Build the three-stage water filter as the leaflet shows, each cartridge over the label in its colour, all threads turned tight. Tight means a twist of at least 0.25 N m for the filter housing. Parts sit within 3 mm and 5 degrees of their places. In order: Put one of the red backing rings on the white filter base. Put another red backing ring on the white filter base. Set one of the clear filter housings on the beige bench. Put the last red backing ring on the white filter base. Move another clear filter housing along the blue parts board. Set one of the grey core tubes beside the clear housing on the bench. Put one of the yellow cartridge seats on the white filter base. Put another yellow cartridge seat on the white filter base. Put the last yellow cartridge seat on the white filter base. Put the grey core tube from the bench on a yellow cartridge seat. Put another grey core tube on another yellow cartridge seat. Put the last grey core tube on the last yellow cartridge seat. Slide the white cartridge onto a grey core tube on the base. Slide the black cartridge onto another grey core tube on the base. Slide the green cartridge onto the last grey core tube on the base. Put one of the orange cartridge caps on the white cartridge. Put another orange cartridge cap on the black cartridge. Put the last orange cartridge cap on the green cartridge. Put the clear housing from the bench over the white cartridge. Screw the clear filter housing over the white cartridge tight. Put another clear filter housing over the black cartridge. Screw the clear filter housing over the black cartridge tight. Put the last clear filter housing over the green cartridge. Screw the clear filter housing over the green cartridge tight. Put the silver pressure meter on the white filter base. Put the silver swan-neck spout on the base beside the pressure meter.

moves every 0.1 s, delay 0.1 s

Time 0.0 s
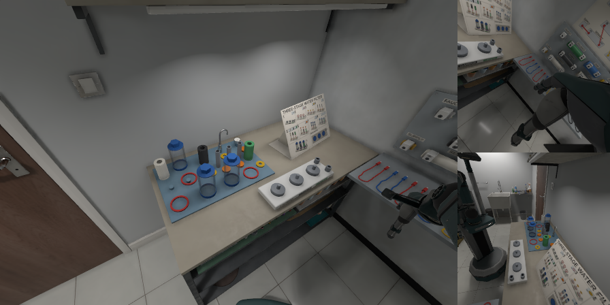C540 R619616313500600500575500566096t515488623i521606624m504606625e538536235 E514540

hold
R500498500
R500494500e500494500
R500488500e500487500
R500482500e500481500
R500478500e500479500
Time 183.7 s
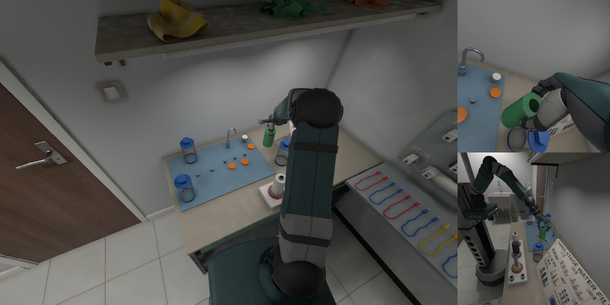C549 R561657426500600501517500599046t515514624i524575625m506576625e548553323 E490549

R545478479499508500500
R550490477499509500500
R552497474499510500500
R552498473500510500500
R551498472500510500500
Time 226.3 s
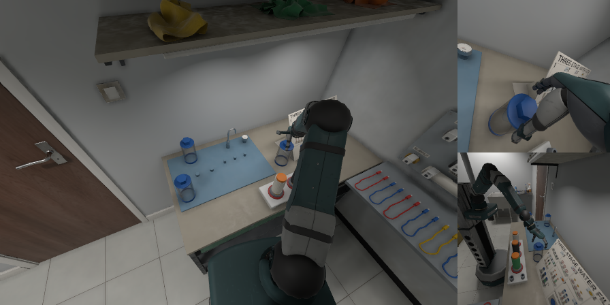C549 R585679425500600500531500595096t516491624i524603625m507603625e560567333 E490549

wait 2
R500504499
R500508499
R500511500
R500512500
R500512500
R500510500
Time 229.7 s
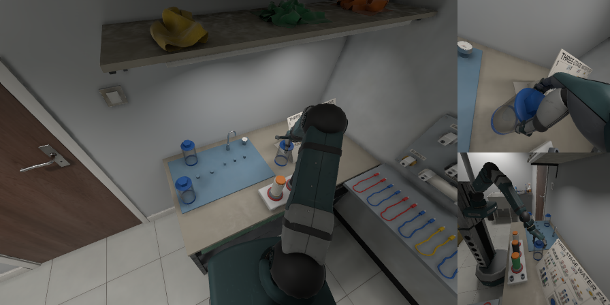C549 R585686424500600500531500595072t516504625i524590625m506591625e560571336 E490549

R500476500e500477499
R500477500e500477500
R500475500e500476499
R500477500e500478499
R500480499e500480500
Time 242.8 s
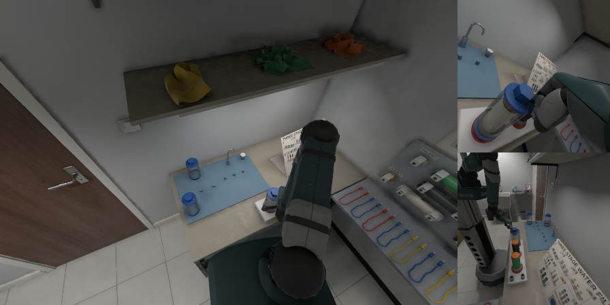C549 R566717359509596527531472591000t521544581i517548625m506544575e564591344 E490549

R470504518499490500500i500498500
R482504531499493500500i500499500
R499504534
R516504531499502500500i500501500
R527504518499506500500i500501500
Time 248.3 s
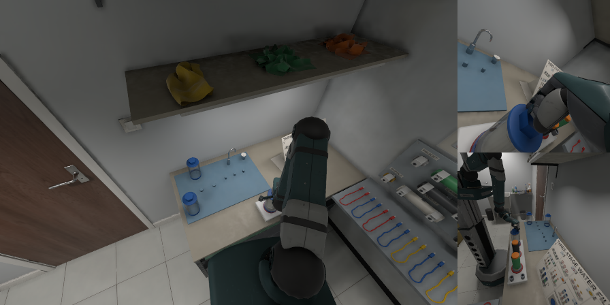C549 R565717374507596526527473592000t521544581i517547624m506544575e560587343 E490549

R498469495i500501501
R497475489491495496500
R498490482475485491500
R498499482473482491500
R498500489484489495500i500499500
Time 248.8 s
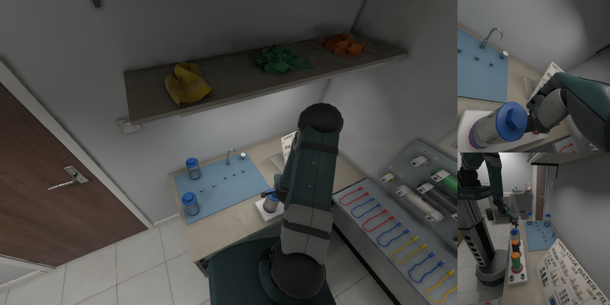C549 R564709367515599503510495599000t521544581i517549625m506544575e557569335 E490549

hold
hold
hold
hold
hold
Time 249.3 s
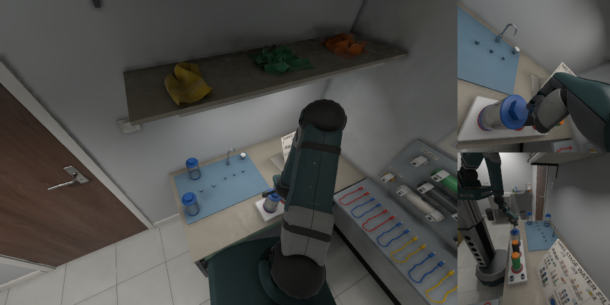C549 R564708366516599499507500600000t521544581i517547624m506544575e557568334 E490549

hold
hold
Rt500500502i499504501
Rt500498517i499517504m500501511
Rt497482538i499537505m499514535
Rt495454541i502550501m499537547
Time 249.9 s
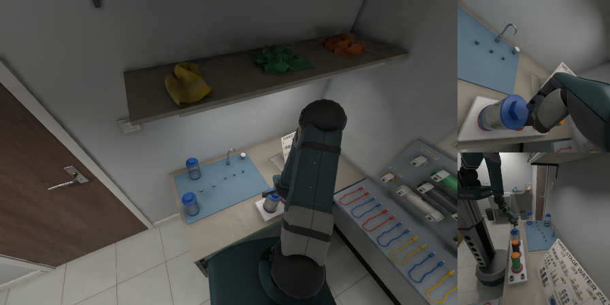C549 R565708366516599499507500600000t521544589i517554626m506543580e557568335 E490549

Rt495449527i506539498m500558539
Rt497460508i506525496m500544518
Rt499480498i504512497m501526503
Rt500491498i503507498m501513499
Rt500496499
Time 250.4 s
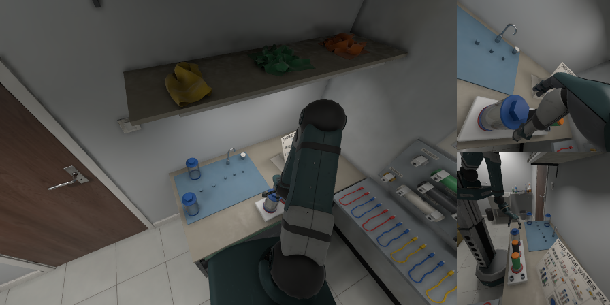C549 R565709366516599499507500600096t515491624i522604625m505599625e557568335 E490549

R500504500t500509501i501495501m501495500
R500515500t500509501i500495501m500495500
R500525500t500508501i500494501m500495500
R500529500t500505500i500495500m500495500
R500527500t500505500
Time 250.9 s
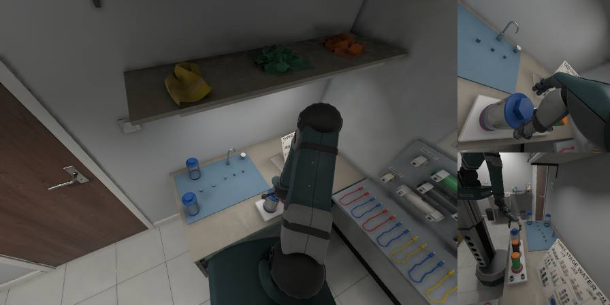C549 R565716366516599499507500600087t515497624i524599626m506599625e559577340 E490549

R499519500t500505500i500496500m500495500
R499511500t500505500i500496500m500495500
R500505501t500499500i500496500m500495500
Rt500499500i500496500m500495500
Ri500496500m500501500
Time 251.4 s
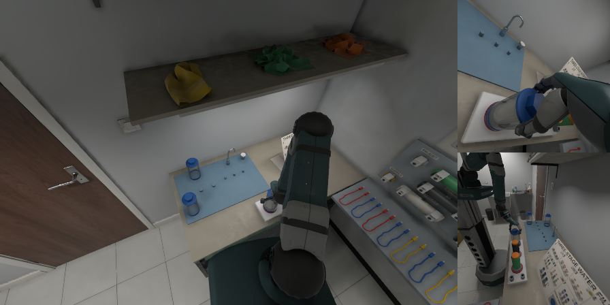C549 R564723366516599499507500600077t515500624i523592626m506592625e559582342 E490549

R500500499500501501500i500496500m500501500
R501500499500507505500t500503500i500501500m500499500
R502500500501512508500t500518500i500493500m500491499
R502500500502514510500t501532498i499486500m500484498
R502500499502515510500t503540495i498480499m499480497
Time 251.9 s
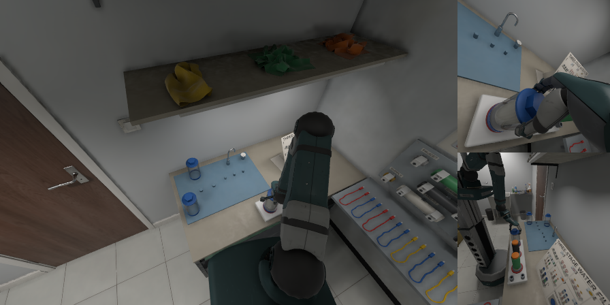C549 R564723366508600499518500598074t513502624i524591625m507591625e560582342 E490549

R503499499502514509500t506538496
R504499499502512507500t510539495i498480499m499478497
R504499499502508504500t512539495
R503500499501504502500t514540495i497481499
Rt515540495
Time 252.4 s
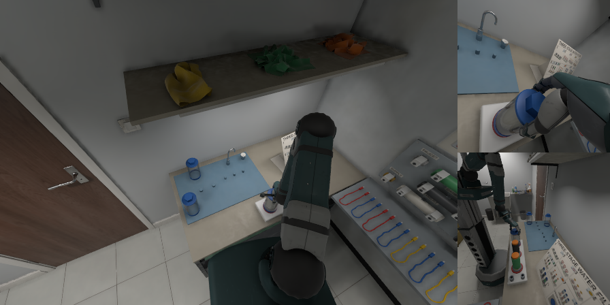C549 R564723366496600502535499594071t507504624i526589626m508591625e561583342 E490549

hold
R504499499500503501500t517540495m498478497
R504499499501506503500
R504500499502508504500t519540494
R503500499501506503500
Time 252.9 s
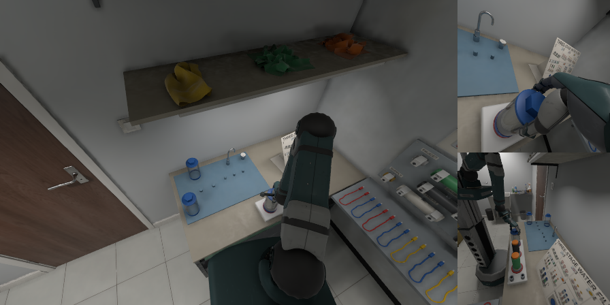C549 R564723367492600504540500592071t508503624i525589626m507591625e561583342 E490549

Rt520540494i496481499m498478497
hold
Rt522540494
Rt514527499i498487500m499485499
Rt504506501i500497500m500496500
Rt500498500i501501500m501501500
Rt501497500i500504500m501503500
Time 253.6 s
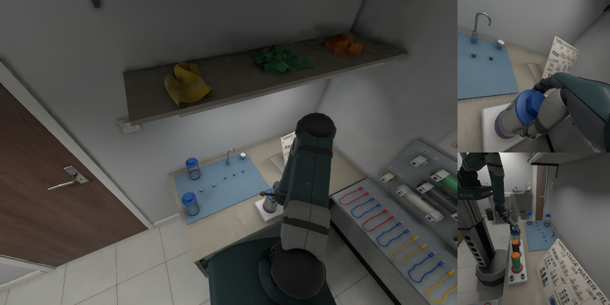C549 R563723367492600504541500591074t506502624i524590626m507592625e561583342 E490549

R504500498t502494500i500507500m500506500
Rt506488500i499514499m500514500
Rt507490499i500510499m499510500
Rt506494500m500505500
hold
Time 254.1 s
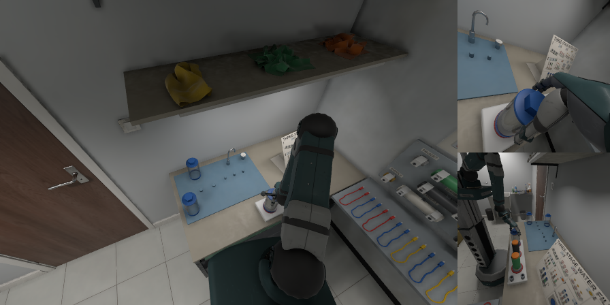C549 R565723366491600504542500591096t513490623i524603625m507604625e562583342 E490549

Rt502500501m500499500
hold
hold
hold
R491488504500497500500
R479479508500493500500
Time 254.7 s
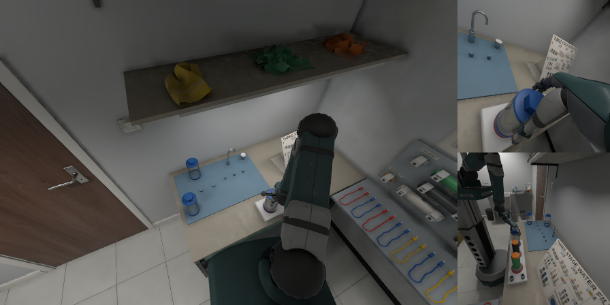C549 R564723366491600504542500591096t515490624i524603625m507603625e561581341 E490549

R464483512500488499500
R452494514500485499500
R446500515500483499500
R444501513500483499500
R444501510500483499500
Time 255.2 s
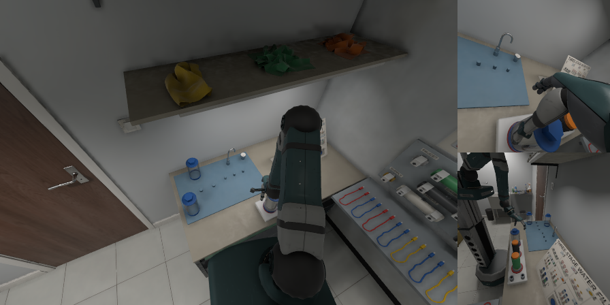C549 R543717373493600502519500598096t515490624i524603625m507603625e543577342 E490549

R443501509500484499500
R443501506500484499500
R443501505500484499500i499500500
R442501502500485499500
R442501500500485500500
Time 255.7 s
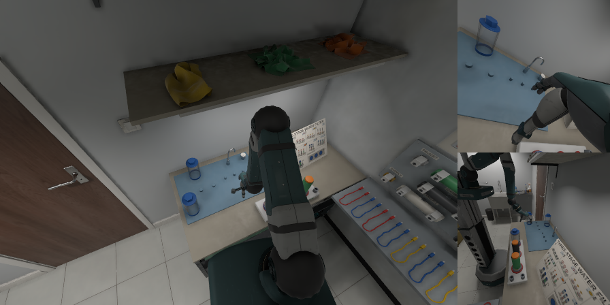C549 R515718377495600500489500599096t515490624i524603625m507603625e523578342 E490549

R442501497500485499500
R443501496500485499500
R443501494501485499500
R443501491501486500500
R443501489500486500500
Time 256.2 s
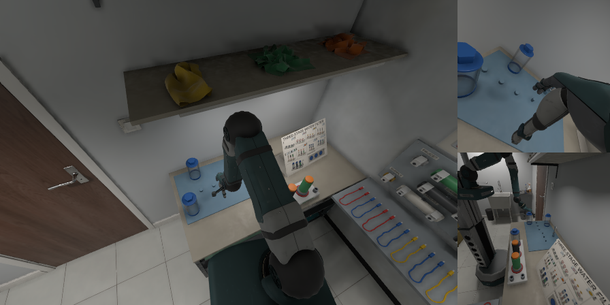C549 R485719375498600499462500593096t515490624i523603625m507603625e505579336 E490549

R444501487500486499500
R445500485501486499500
R447501483501487500500
R451503483501488500500
R457505484500490500500
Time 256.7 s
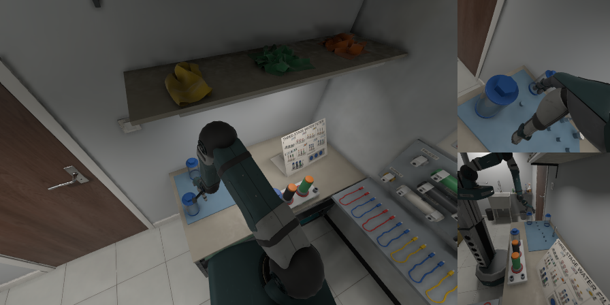C549 R457719369500600500441500581096t515490624i523603625m507603625e490582329 E490549

R470507488500493500500
R482507492500496500500
R492505496
hold
hold
